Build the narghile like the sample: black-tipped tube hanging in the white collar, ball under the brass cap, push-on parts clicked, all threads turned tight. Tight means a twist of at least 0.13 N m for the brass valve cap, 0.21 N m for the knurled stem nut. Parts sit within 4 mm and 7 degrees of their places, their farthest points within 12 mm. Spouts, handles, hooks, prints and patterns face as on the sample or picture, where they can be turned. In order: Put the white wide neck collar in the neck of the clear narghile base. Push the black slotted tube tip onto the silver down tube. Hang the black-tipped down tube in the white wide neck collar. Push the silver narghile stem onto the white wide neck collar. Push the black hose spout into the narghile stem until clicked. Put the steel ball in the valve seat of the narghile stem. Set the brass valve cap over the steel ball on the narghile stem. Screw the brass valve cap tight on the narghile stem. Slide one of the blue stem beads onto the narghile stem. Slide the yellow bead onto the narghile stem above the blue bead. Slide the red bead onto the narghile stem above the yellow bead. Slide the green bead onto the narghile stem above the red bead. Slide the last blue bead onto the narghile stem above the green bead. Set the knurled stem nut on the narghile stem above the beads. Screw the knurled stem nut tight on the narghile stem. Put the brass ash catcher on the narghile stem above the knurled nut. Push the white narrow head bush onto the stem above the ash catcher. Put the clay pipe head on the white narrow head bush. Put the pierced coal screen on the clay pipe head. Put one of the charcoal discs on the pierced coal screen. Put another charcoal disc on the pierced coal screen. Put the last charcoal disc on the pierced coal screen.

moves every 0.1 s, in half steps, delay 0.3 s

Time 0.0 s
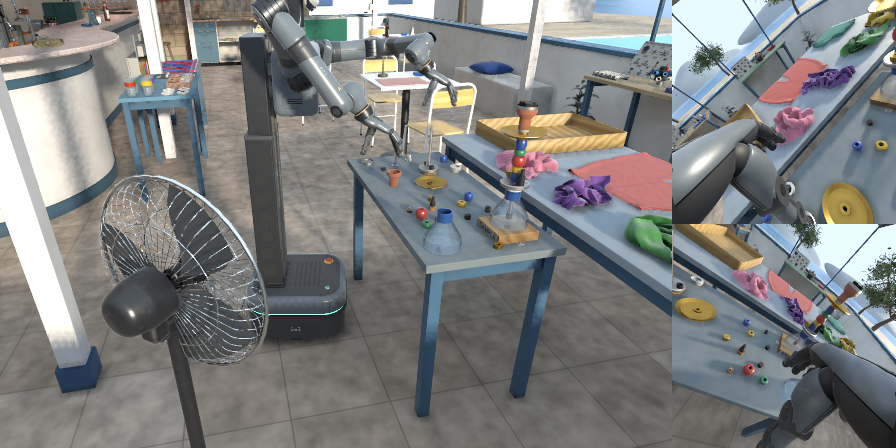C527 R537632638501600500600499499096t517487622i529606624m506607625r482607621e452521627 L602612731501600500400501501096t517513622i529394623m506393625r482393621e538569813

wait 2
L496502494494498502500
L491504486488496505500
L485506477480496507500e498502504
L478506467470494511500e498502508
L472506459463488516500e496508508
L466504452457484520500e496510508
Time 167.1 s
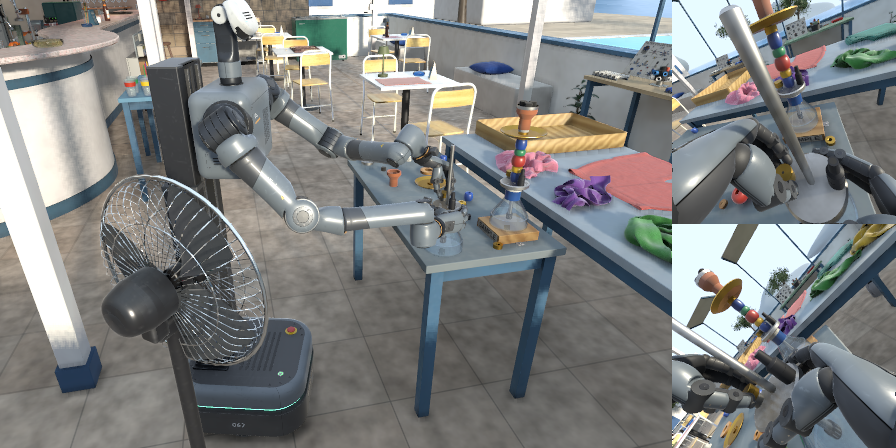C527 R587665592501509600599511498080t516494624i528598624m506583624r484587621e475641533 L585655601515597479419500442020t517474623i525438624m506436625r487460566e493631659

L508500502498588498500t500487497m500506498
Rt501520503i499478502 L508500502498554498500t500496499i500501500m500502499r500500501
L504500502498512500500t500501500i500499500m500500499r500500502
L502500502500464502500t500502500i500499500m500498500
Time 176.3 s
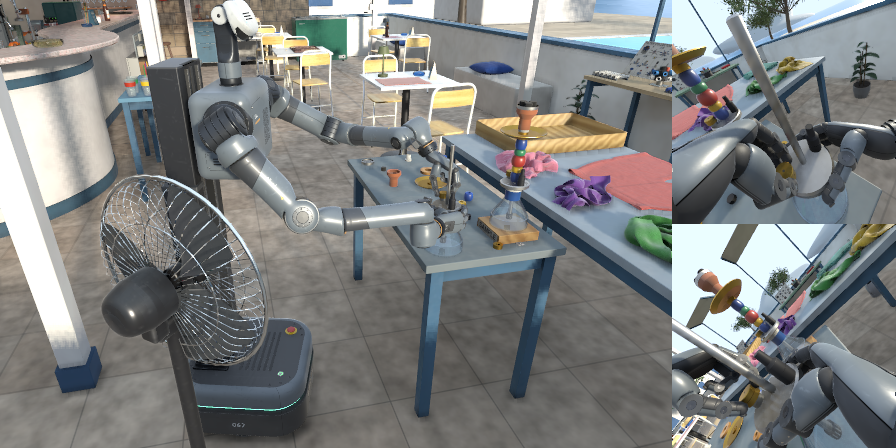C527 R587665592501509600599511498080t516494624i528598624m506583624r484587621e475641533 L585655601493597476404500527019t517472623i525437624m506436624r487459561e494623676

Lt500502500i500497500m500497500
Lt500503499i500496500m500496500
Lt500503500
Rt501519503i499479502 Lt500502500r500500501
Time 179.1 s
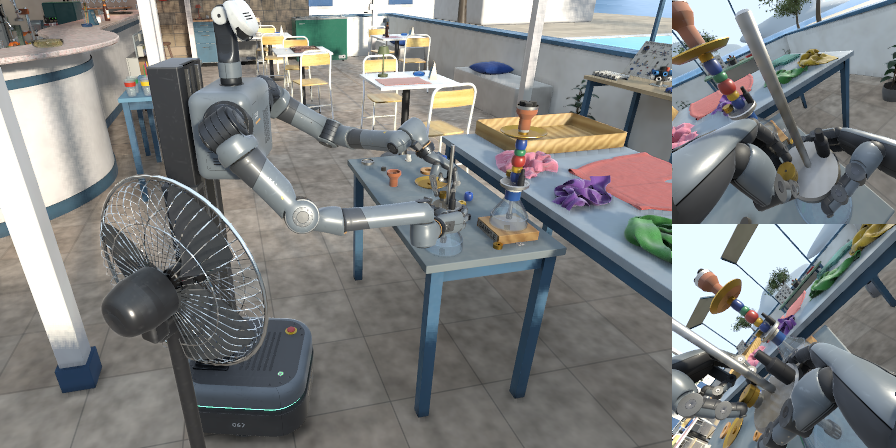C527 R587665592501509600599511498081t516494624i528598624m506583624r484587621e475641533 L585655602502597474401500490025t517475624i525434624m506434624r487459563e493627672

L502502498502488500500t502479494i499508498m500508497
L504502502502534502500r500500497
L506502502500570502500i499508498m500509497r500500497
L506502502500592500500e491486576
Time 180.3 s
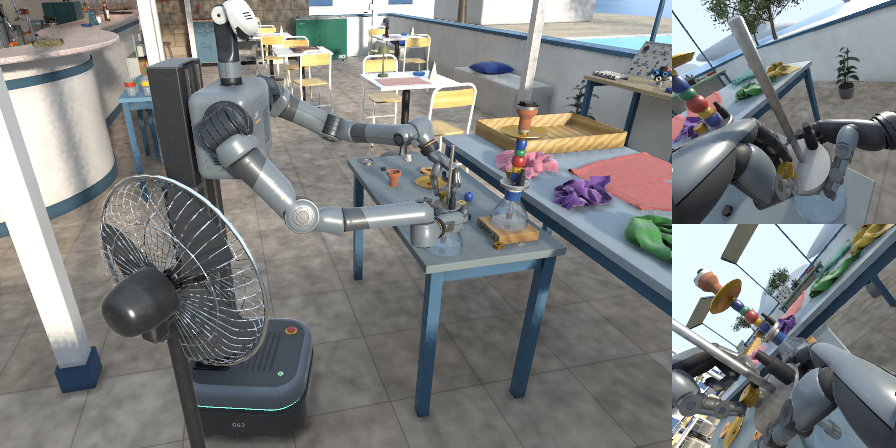C527 R587665592501509600599511498081t516494624i528598624m506583624r484587621e475641533 L585655601492597476406500533020t517472623i525436624m506436624r487460559e495622676

L498504498502402500500t501499500i500499500m500502500r500500506
L500502496502402500500i500499500m500504500e511514429
L500500496500414500500
L500502498502448500500t500498500m500499500
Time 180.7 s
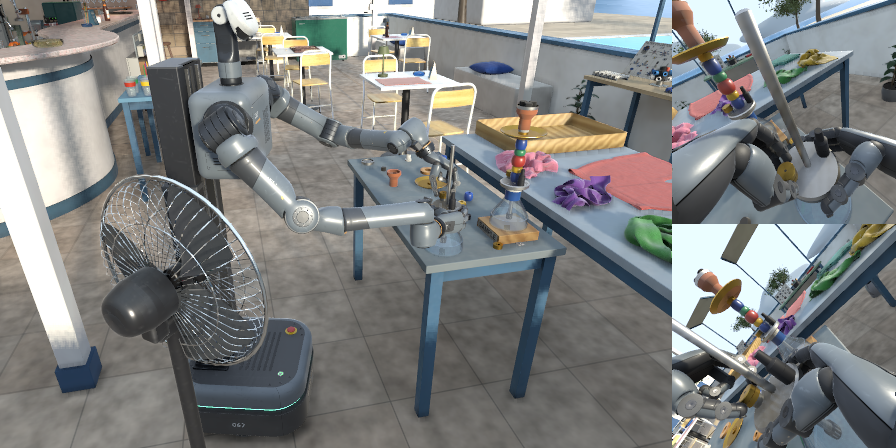C527 R587665592501509600599511498081t516494624i528598624m506583624r484587621e475641533 L585655602502596474400499490024t516475624i525434624m506434624r487460560e493627672

L502502500502488500500t501490498i500503500m500502499
L502502500502534502500t501483496i499507499m500506497r500500497
L504502502500572502500t501486497i500506499e491494564
L506502504500592500500t501486496i500505498m500508497
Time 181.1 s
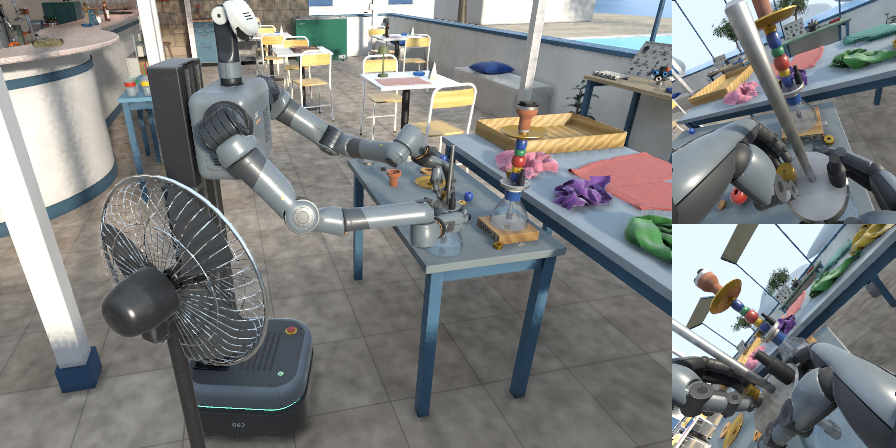C527 R587665592501509600599511498081t516494624i528598624m506583624r484587621e475641533 L585655601517596479423500436024t517475624i525433624m506435625r487460566e495629659

L506502504500600500500t501484495i500505498m500508497r500500497
L506500502498598500500t501482494i500506498m500509496
L506500502498586498500t501487497i500504499m500507498
L506498502498552498500t500496499i500502500m500502499r500500501
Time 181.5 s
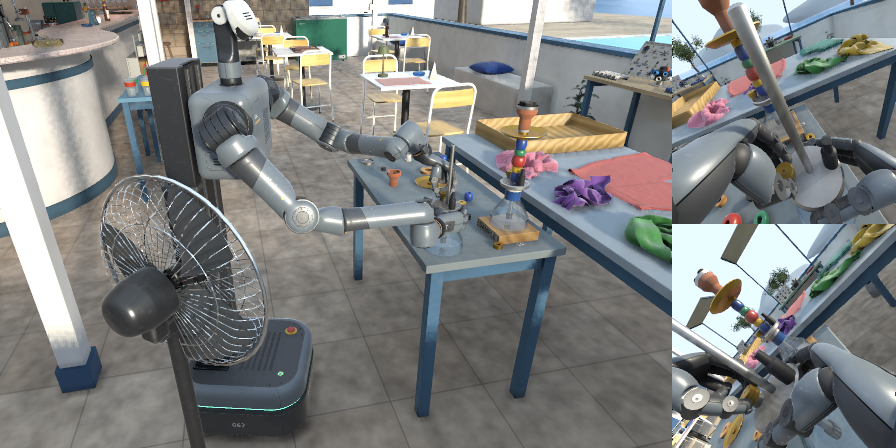C527 R587665592501509600599511498081t516494624i528598624m506583624r484587621e475641533 L585655601506597475403500475020t517472623i525436624m506436624r487460563e493628669

L504498502498512500500t500501500i500499500m500499500r500500502
L502500500500468500500t500501500i500499500m500499500
L500502500500432500500t500502500i500498500m500498500
L498502500500410500500t500502500i500498500m500497500e495526468
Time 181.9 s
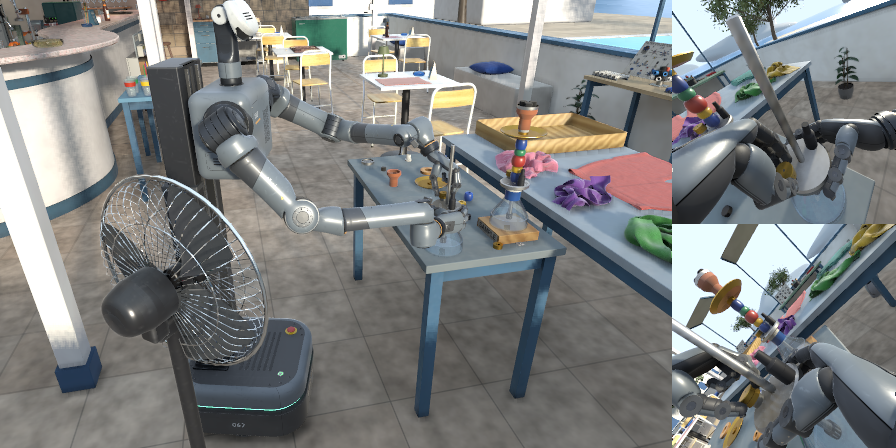C527 R587665592501509600599511498081t516494624i528598624m506583624r484587621e475641533 L585655601491597476406500533020t518472623i525436624m506436624r487460561e495622676

L500502498500400500500t500496499i500499500m500501500r500500504
L500502496502402500500t500488498i500504500m500505499r500500502
L498504496502414502500t501481495i499508498m500509497r500499498
L500502498502448500500t502479494i499508498m500508497r500500497
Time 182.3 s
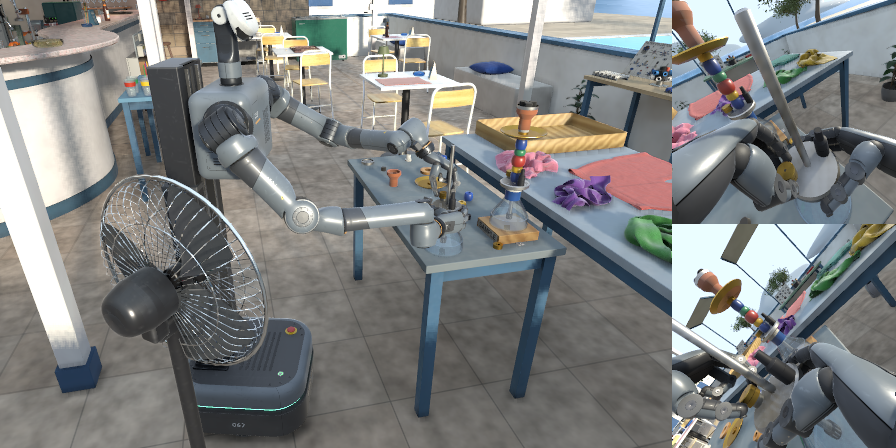C527 R587665592501509600599511498081t516494624i528598624m506583624r484587621e475641533 L585655602502597474400500490025t517475623i525434624m506433624r487460563e493626673

L504502500502488500500i499507498m500509497r500500497
L506502502500534500500r500500497
L506502504500572502500e491492566
L506502504500594502500m500508497r500500497
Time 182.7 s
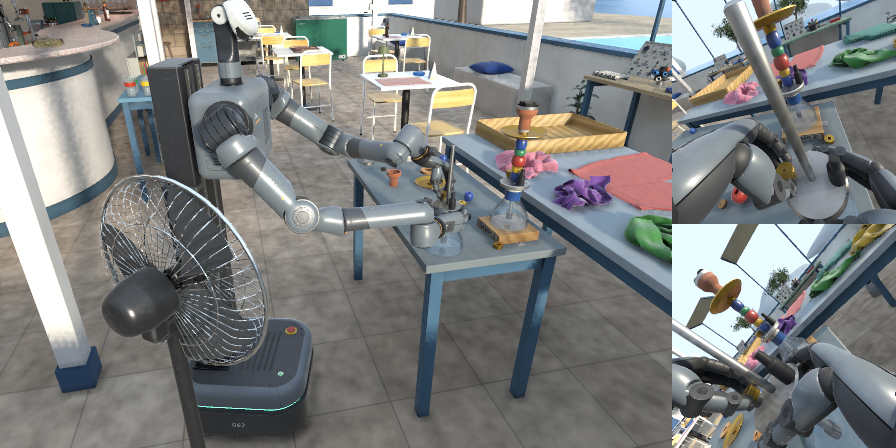C527 R587665592501509600599511498081t516494624i528598624m506583624r484587621e475641533 L585655601517596480423500436020t516472623i525436624m506435624r487459563e495629659

L506502502500602500500r500499497
L506502502498598498500
L506502500498586498500t501486496i500505499m500506498
L506500500498552500500t500495499i500502499m500502499r500501501
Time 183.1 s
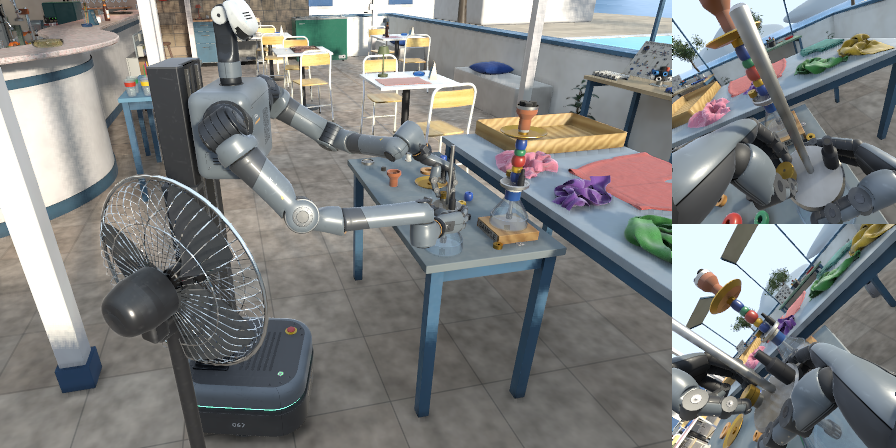C527 R587665592501509600599511498080t516494624i528598624m506583624r484587621e475641533 L585655601506597475403499475019t517472623i525436624m506436624r487459560e493627670

L506500500500520500500t500501500i500499500m500499500
Lt500501500i500499500m500499500
L502502500500500500500t500501500i500498500m500498500r500500501
Lt500502500i500497500m500497500
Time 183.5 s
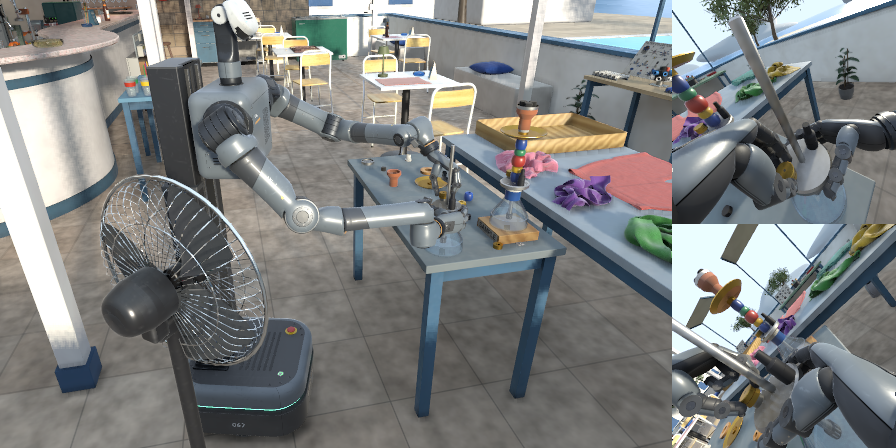C527 R587665592501509600599511498081t516494624i528598624m506583624r484587621e475641533 L585655601491597476405500533020t517472623i525435624m506436624r487459558e495622676

Lt500503500i500497500m500497500
hold
Lm500498500r500500502
L502502500500494500500i500498500m500498500r500501504
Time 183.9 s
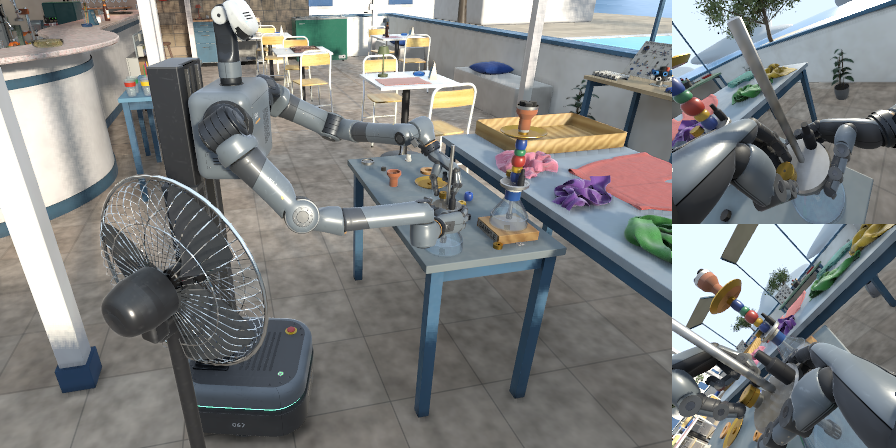C527 R587665592501509600599511498081t516494624i528598624m506583624r484587621e475641533 L585655601491597476406500534024t517474623i525433624m506434624r487459559e495622676

L500502500500458500500r500501505
L498502500500418502500r500500505e489528480
L498502496500396502500
L500502496500390500500t500498500m500501500
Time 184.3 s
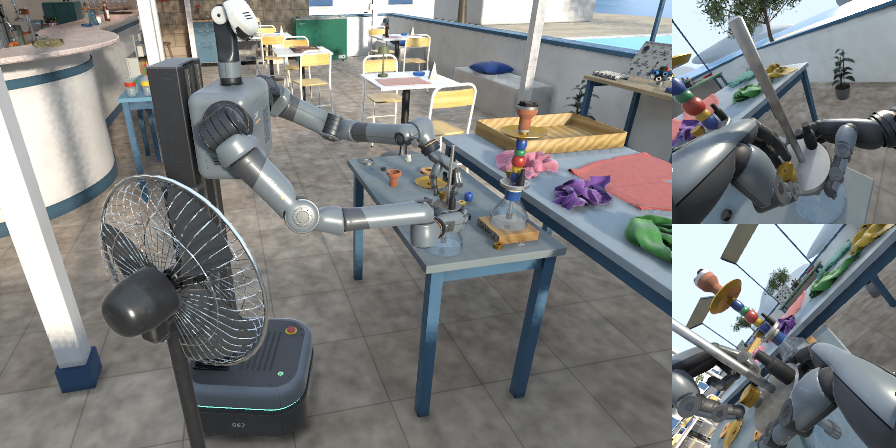C527 R587665592501509600599511498081t516494624i528598624m506583624r484587621e475641533 L585655601492597476405500532029t517477623i526431624m506431624r487460561e495622676

L498502496502424498500t500495500i499506500m500504500r500500501
L500502498502474498500i499509500
L504502502500532500500t500496500i499506500m500504500e499492530
L506502504500584502500t500501500i500504500m500504500
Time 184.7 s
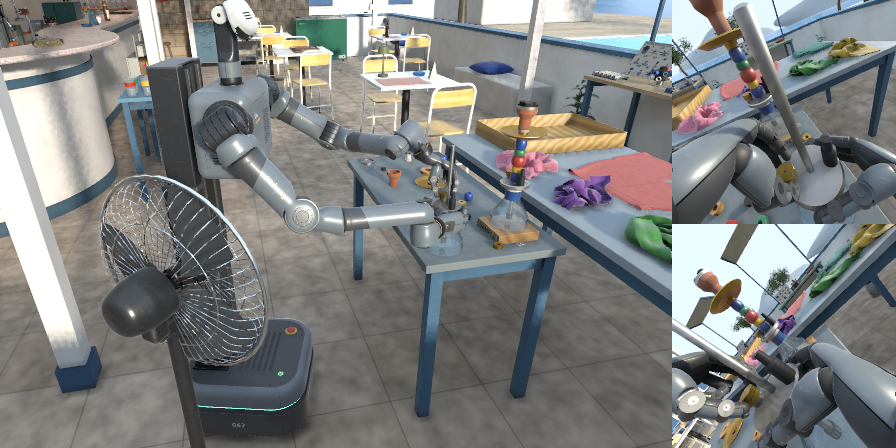C527 R587665592501509600599511498081t516494624i528598624m506583624r484587621e475641533 L585655602509596475407499463030t517477623i526430624m506430624r487460566e494628667

L504502502500606500500t500497499i500499500m500501500
L504500502498606500500t500491498i500503499m500502499r500500499
L504498500498578498500t500495499i500501499m500500499
L504496500498536498500t500501501i500501500m500499500r500500501
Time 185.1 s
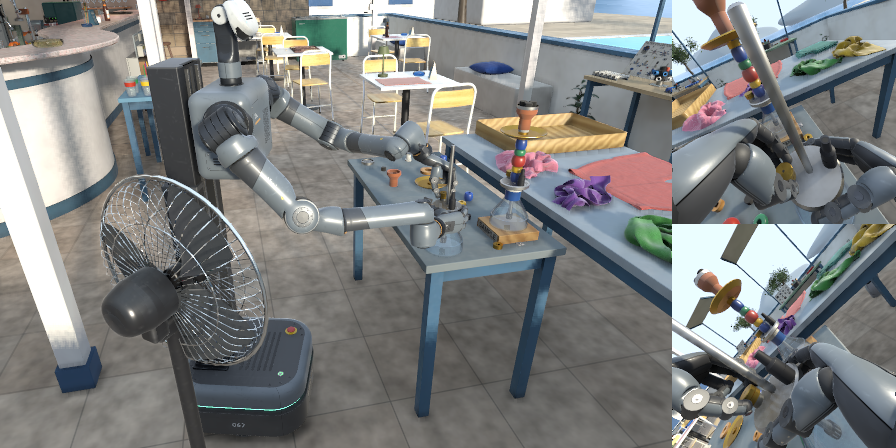C527 R587665592501509600599511498081t516494624i528598624m506583624r484587621e475641533 L585655601504597475402499480022t517474624i525436624m506434624r487460566e494627671

L502498500500482500500t500503500i500499500r500500501
L500500500500432500500t500503500i500499500m500498500
L498504498500402500500t500503500i500498500m500497500
L498504498500390500500i500498500m500496500e501528440
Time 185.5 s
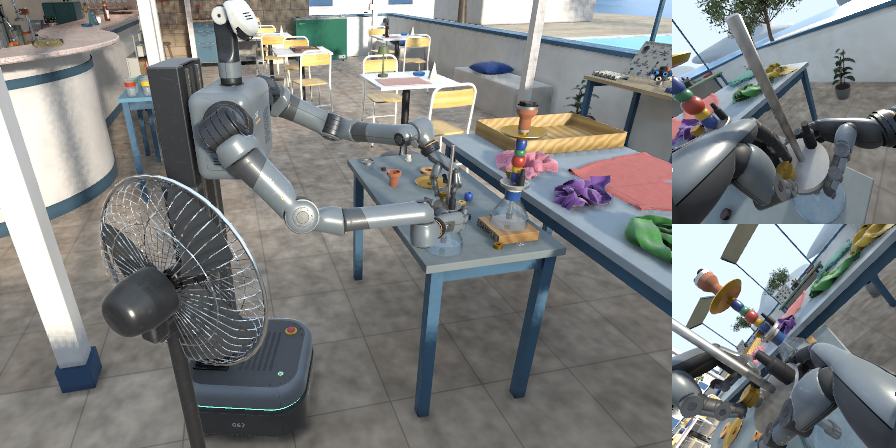C527 R587665592501509600599511498081t516494624i528598624m506583624r484587621e475641533 L585655601491597476406500534022t517473623i525435624m506435624r487460566e495621677

L498502496500408500500t500494500i500504500m500503501
L500500496500452500500m500504501
L502502500502508500500t500493500
L504502502502566500500t500499500i500501500m500501500
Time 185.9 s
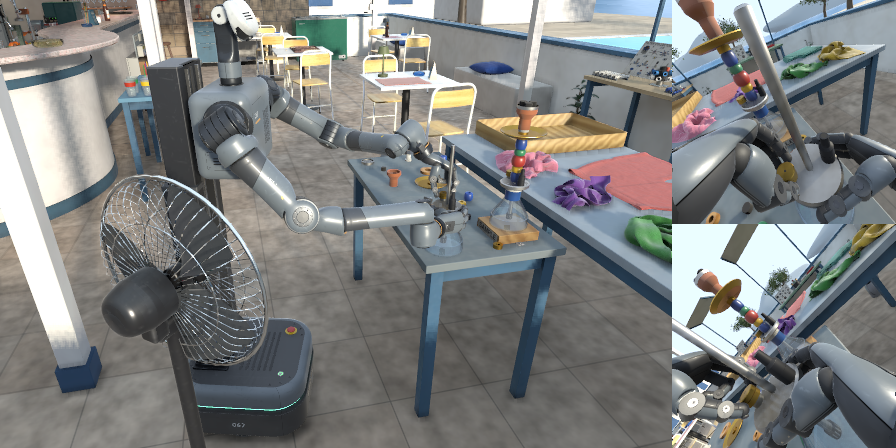C527 R587665592501509600599511498081t516494624i528598624m506583624r484587621e475641533 L585655602507597475404499471028t517477624i525433625m506432624r487460567e494627670

L504504502500600500500t501492498i500503499m500503498r500500499
L504502502500608500500t501485496i499507498m500507497r500500497
L504500502498592500500t501489497i500505498m500505498r500500498
L506498502498552500500t500499500i500501500m500501500r500500501e511470518
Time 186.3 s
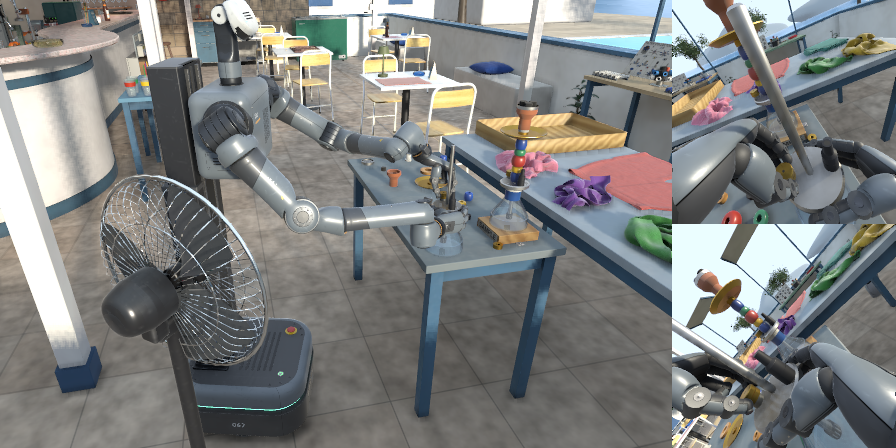C527 R587665592501509600599511498081t516494624i528598624m506583624r484587621e475641533 L585655601507597475404500472022t517473624i525436625m506434625r487460567e494627669

L504500502498504500500t499503501i500499501m500498501
L502500502500450500500i500498501m500497501
L498502500500412500500t499503500i500497500m500497500
L496502498500394500500t500503499i500497499m500496500
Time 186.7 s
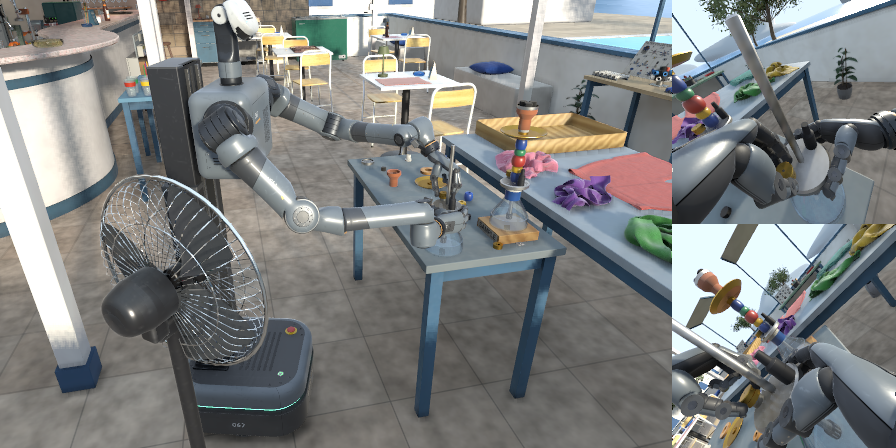C527 R587665592501509600599511498081t516494624i528598624m506583624r484587621e475641533 L585655601491597476406499534020t518472624i525436624m506435624r487460565e495621677

L498502496500396500500t500492499i500505499m500504499
L500502496502432500500m500506500
L502502498502484500500t500493500i500505500m500506500
L504502502500544500500t501497499i500501500m500500499e498490538
